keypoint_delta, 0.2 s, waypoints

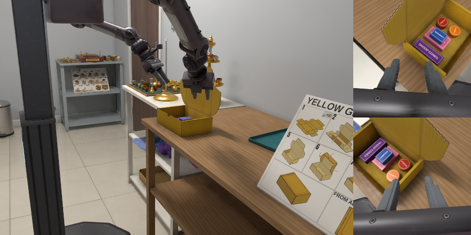R 102 273 1226, 18 74 65, 96 0 -27, 40. L -52 275 1536, 61 75 -27, -41 0 -91, 40. Base. Camera 456, 1 28 96, 100 -2 0

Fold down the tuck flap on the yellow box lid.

R527488503473489505476491522 L517497519483501486496501479 B500500500
